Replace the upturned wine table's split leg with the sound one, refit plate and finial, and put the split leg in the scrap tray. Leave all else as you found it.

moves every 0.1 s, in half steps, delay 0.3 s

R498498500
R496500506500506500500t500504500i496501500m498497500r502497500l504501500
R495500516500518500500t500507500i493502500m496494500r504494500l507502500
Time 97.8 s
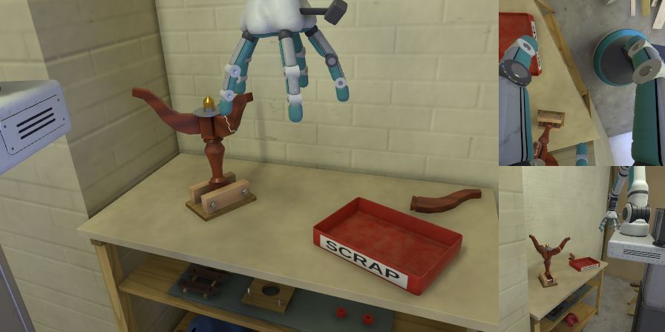C525 R509540402500600500402500517158t500410647i585472647m553573647r447573647l415472647e429417384

R493502535500536502500t500510500i491503500m494492500r506492500l509503500
R488502553498554502500t500510500i491503500m494492500r506492500l509503500
R485502567498568502500t500508500i490503500m494492500r506492500l510503500
R484502574498578502500t500506500i490503500m494492500r506492500l510503500
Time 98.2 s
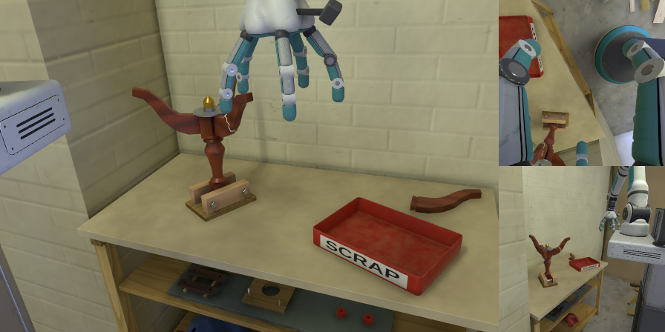C525 R508540404500600500404500527152t500416647i580474647m549568647r451568647l420474647e429417384

R482504578498582502500t500505500i490504500m494491500r506491500l510504500
R480504580496582500500t500506500i490504500m494491500r506491500l510504500
R480504580496582500500t500507500i490504500m494491500r506491500l510504500
R480504578496584500500t500507500i489503500m493491500r507491500l510503500
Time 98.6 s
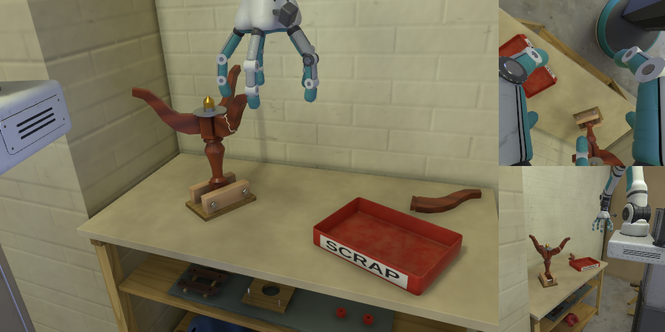C525 R505541419498600499430499571129t500426647i568478647m542558647r458558647l432478647e430418389

R480504578498584500500t500508500i489503500m493491500r507491500l511503500
R478502578498584498500t500508500i489503500m493491500r507491500l511503500
R476502578496584498500t500509500i489504500m493491500r507491500l511504500
R476502580496586498500t500509500i489504500m493491500r507491500l511504500
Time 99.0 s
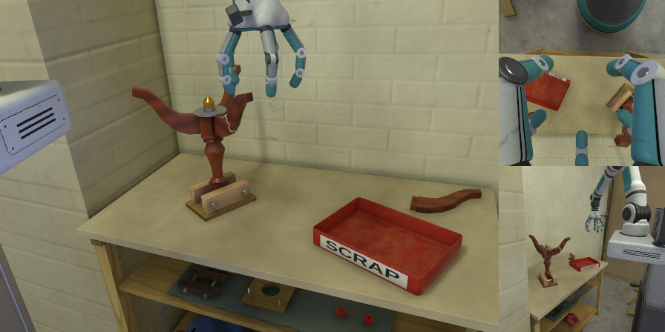C525 R501542436496600497484502599105t500435647i555482647m534547647r466547647l444482647e432420395

R476504580498588498500t500509500i489504500m493490500r507490500l511504500
R474502580498590496500t500509500i489504500m493490500r507490500l511504500
R472502580496590496500t500510500i489503500m493491500r507491500l511503500
R470502581498590496500t500511499i494502499m497495499r503495499l506502499
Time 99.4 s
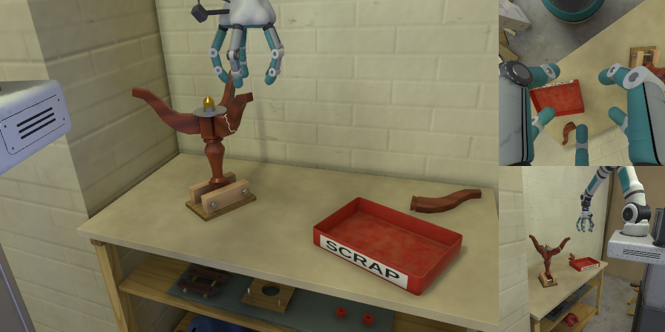C525 R496543454496600496545505589080t500446647i542486647m526536647r474536647l457486647e433423403

R472502580498590494500t500511499i496501499m497496499r503496499l505501499
R470502581498592494500t500511500
R468504581500592496500t500504499i492502498m495493498r505493498l508502498
R468506579500592496500t500499500i500500501m500500501r500500501l499500500
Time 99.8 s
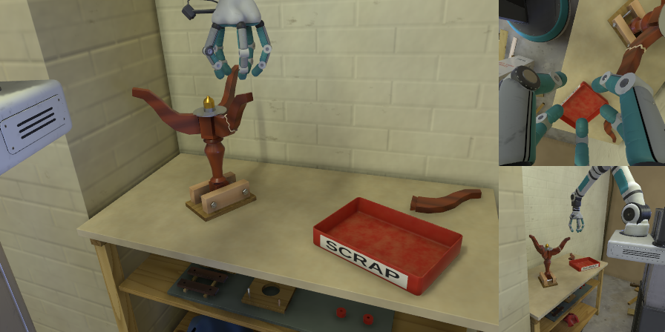C525 R490544472496600496591505542056t500459647i532490647m520527647r480527647l468490647e433426411

R468508579500592494500t500501501i500500501m501501501r499501501l499500501
R468508579500592494500t500505499i495502498m497496498r503496498l505502498
R466510577502592494500t500516494i480507490m488483490r512483490l520507491
R466512575502594494500t500502500i502499500m501502500r499502500l499500500
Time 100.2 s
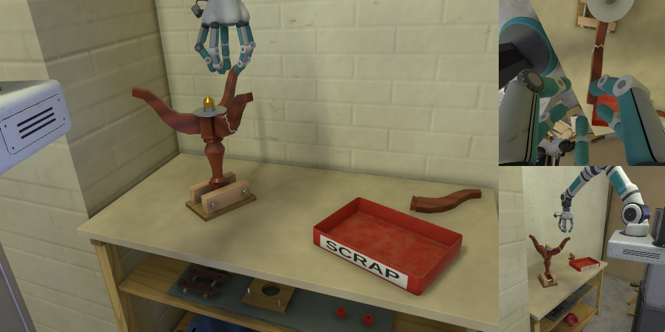C525 R484546490497600496597502475047t500464646i528491646m517524646r483524646l472491646e433431420

R466512573502594496500i508497503m505507503r495507503
R465514571504596496500i512496505l488496505
R467518565504594496500
R470520555504584498500
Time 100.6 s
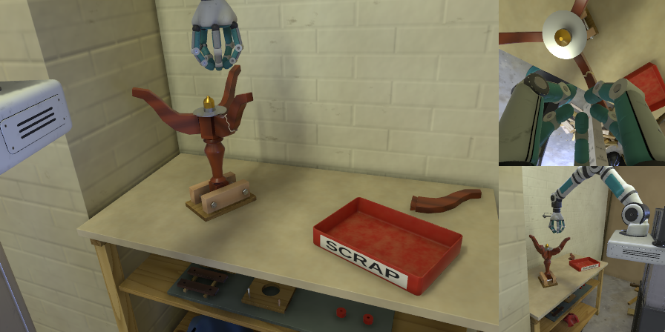C525 R477548507499600497559498419032t500472645i521493643m513518643r487518643l479493643e431437430

R477516542504570500500
R486510527504548500500
R491504515502528500500
hold
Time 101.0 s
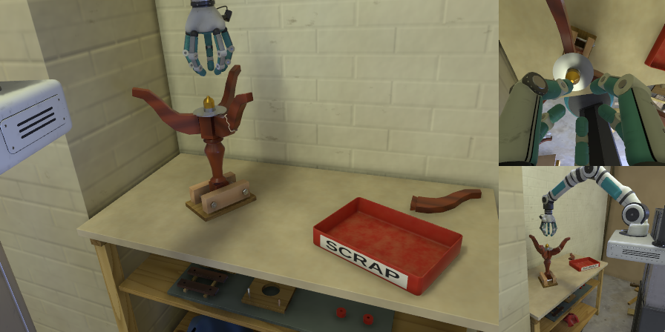C525 R470553521500600499498499400047t500468647i530490647m518525646r482525646l470491647e430444438

R500500498500504500500
hold
R500498498
R500502498
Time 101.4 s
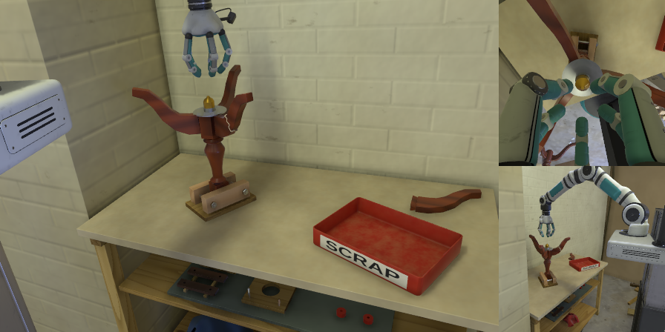C525 R469554524500600500480500402047t500468647i530490647m518525646r482525646l470490647e429447441

R498516494
R495534492502498500500
R493550491
R493560489
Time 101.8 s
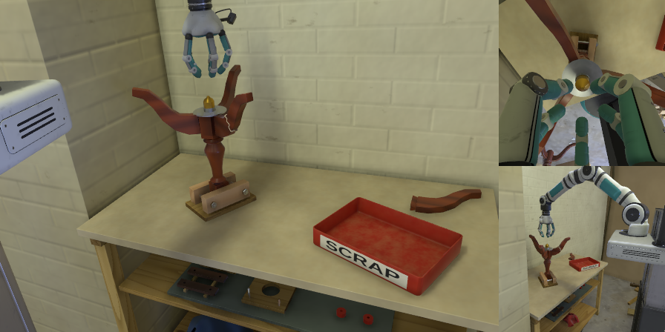C525 R469555524500600499480499402047t500468647i530490647m518525646r482525646l470490647e429447441

R495560490
R498552494
R498542496
R500528498
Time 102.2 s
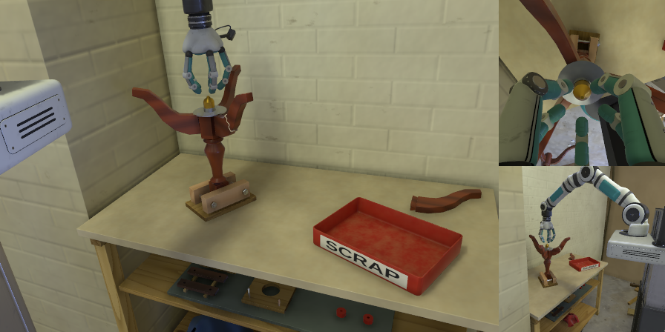C525 R467566522500600500480500402047t500468647i530490647m518525646r482525646l470490647e430450443

R500514498
hold
hold
hold
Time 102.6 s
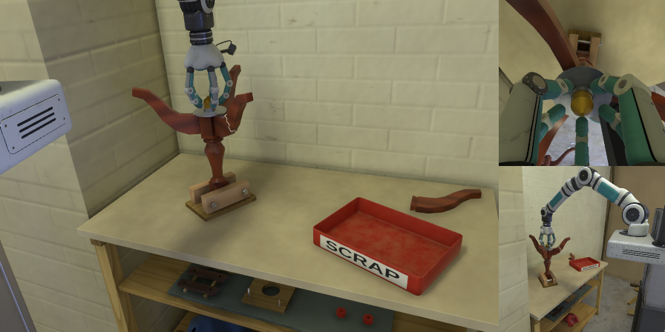C525 R467574522500600500481500402047t500468647i530490647m518525646r482525646l470490647e431454445

hold
hold
R500496496
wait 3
Rt500503500i498501500m499498500r501498500l503501500
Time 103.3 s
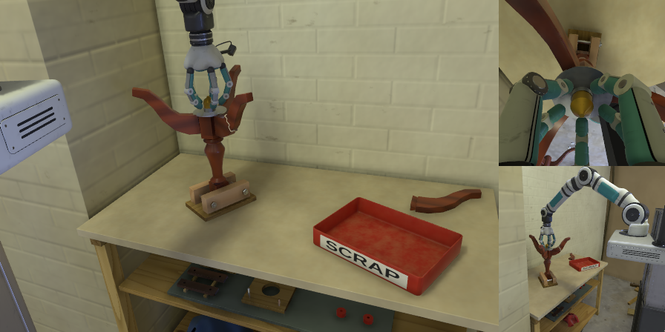C525 R467574522500600500481500402047t500468647i530490647m518525646r482525646l470490647e431454445

Rt500505500i495502500m497496500r503496500l505501500
R500498498500498500500t500505500
Rt500505500i495501500m497496500r503496500l505502500
Rt500505500i495501500m497496500r503496500l505502500
Rt500505500i495502500m497496500r503496500l505502500
Rt500505500i495502500m497496500r503496500l505502500
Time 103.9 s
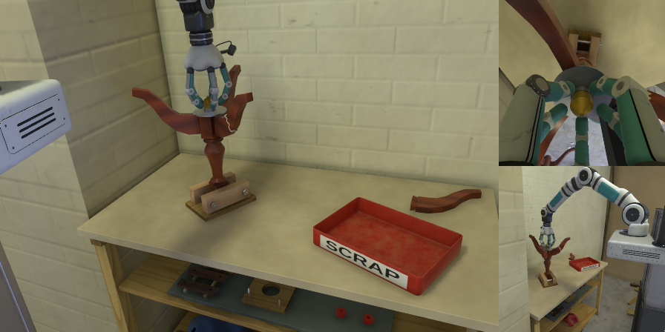C525 R467574522500600500481500402039t500473647i526492647m516523647r484522647l474491647e431454445

R500498498500498500500t500505500i495502500m497496500r503496500l505502500
Rt500501500i495502500m497496500r503496500l506502500
R500500496500492500500t500502499i498500499m499498499r501498499l502501499
R500500496500456500500t500513493i483505490m490485490r511485490l517505490
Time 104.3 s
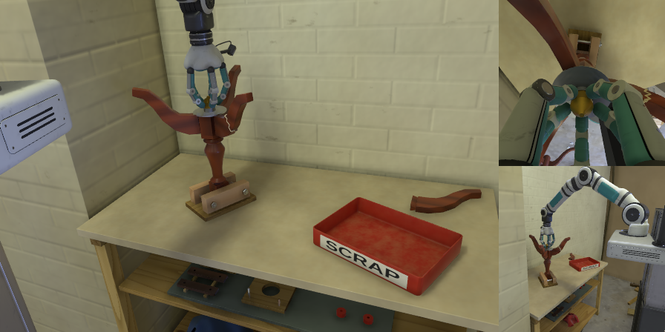C525 R467574522500600500481500402029t500478647i521493647m513518647r487518647l479493647e431454445

R500500498500416500500t500525485i469510477m481474477r519474477l531510476
R500498498500398500500t500531478i461512466m477467467r524467467l539514465
R500496498502394500500i462512468r523468468l538514467
R502496496502394500500m479467469
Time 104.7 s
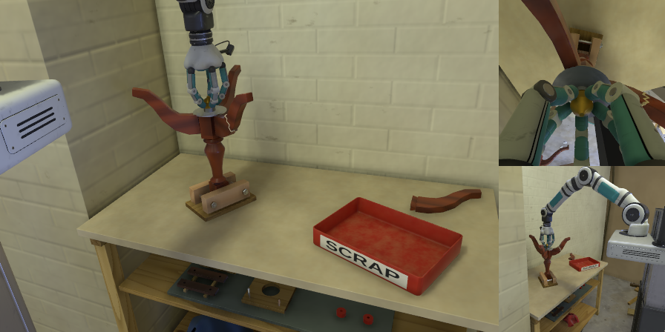C525 R467574522500600500495500400025t500479647i518494647m512516647r488516647l481493647e431454445

R502496496500394498500
R502496498500394498500
R502496498500394500500
R502496498500394500500
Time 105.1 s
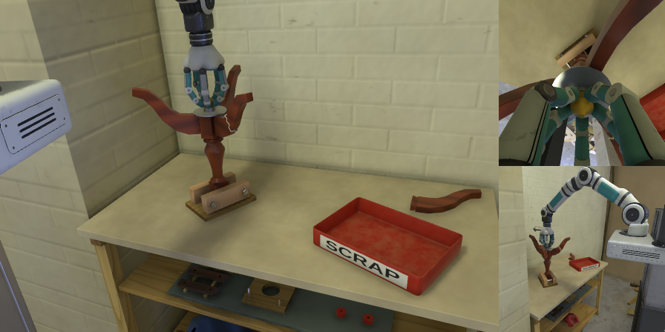C525 R467575522500600501566501425022t500481646i517495646m510516646r489516646l483494646e431454445

R502496498500394500500
R502496498500394500500
R502496498500394500500
R502496498500394498500
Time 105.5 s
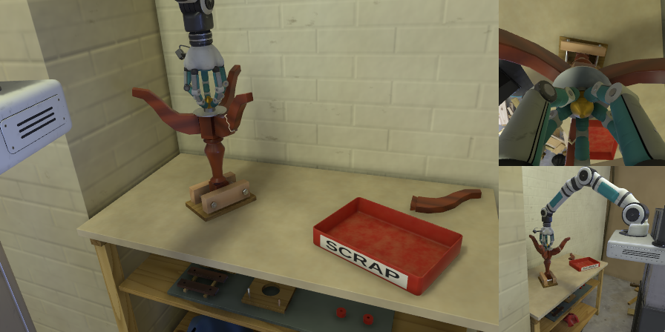C525 R467575522500600500600500494022t500481646i517495646m510516646r489516646l483494646e431454445

R502496498502394498500
R502496498500394500500
R502496500500394500500
R502496500500394500500
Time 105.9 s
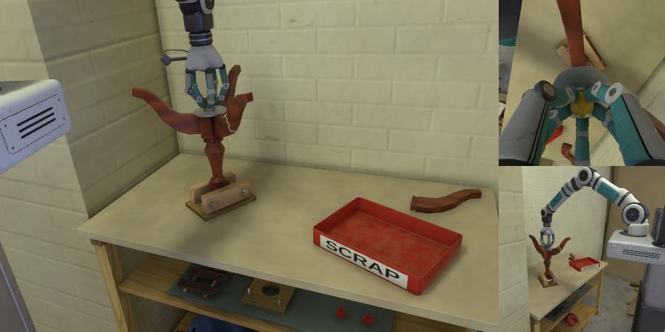C525 R467575522500600500575500566022t500481646i517495646m511516646r489516646l483494646e431454445

R502496500500394500500
R502498500500394500500t500529480i463511468m480466469r521467469l537514468
R502498500502394498500
R502498498502394498500
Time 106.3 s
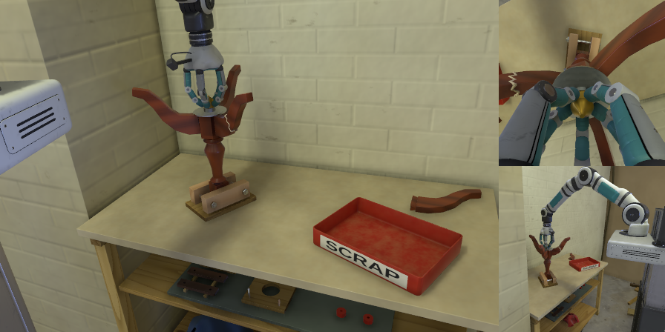C525 R467575521500600500506500600022t500481646i517495646m511516646r489516646l483494646e431454445

R500498498500394500500
R500498500500394500500
R500498498500394500500
R500498498500394500500
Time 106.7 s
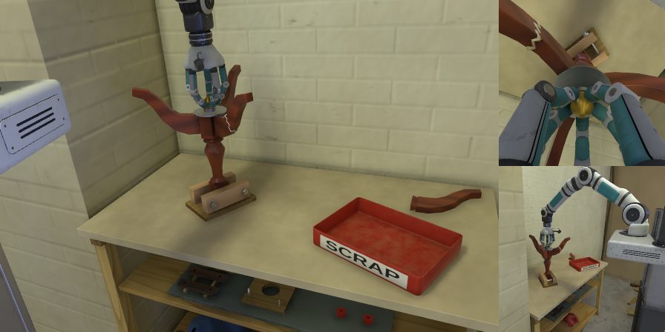C525 R467575522500600500434500575022t500481646i517494646m511516646r489516646l483494646e431454445

R500498498500394500500
R500498498502394500500
R500498498502392500500
R500498498500394500500
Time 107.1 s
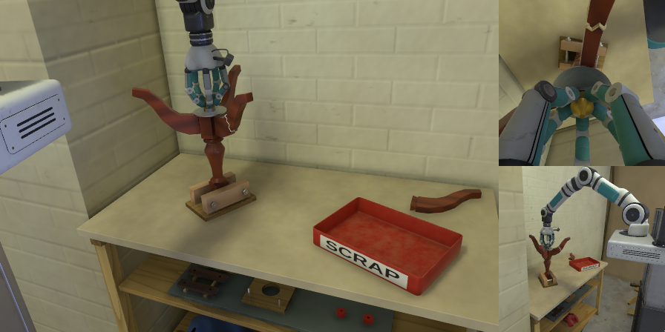C525 R467575522500600500400500507022t500481646i517494646m511516646r489516646l483495646e431454445

R500498498500422498500
R500498498500464500500
R500498498500490500500
hold
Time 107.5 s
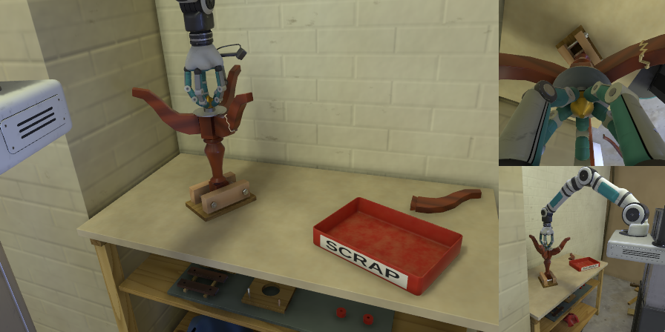C525 R467574522500600500425500434022t500481646i517494646m511516646r489516646l482495646e431454445

Rt500528481i465512470m480468471r520468471l536513470
Rt500514492i481506488m490482488r510482488l519507488
Rt500499500i499500500m500499500r500499500l501500500
R500498498500502500500i501500500m500501500r500501500l499500500
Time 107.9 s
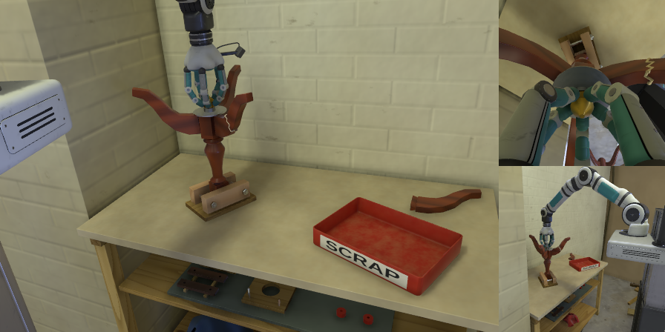C525 R467574522500600500437500422023t500481646i517494646m511516646r489516646l482495646e431454445

hold
Rt500500499i500500499m500500499r500500499l500500499
R500500496500502500500t500499499i500500499m500500499r499500499l499500499
R500500496500528500500t500495499i504498499m503503499r497503499l495498499
R500498498502570500500t500494500i506498500m504504500r496504500l494498500
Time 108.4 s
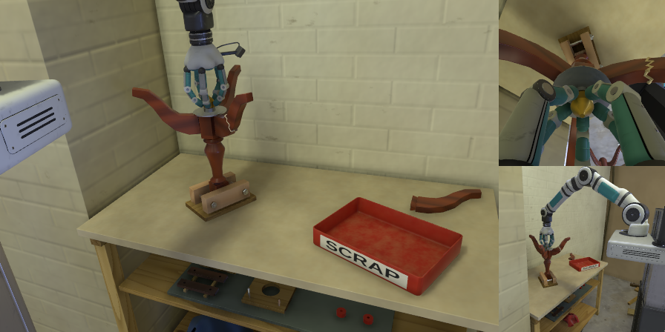C525 R467574522500600500436500423027t500479646i519494646m512518646r488519646l480494647e431454445

R500498498502598500500t500496501m503503501
R500496498500606500500r498501501l498499501
R500498498500606500500i501500501
R500498498500606500500
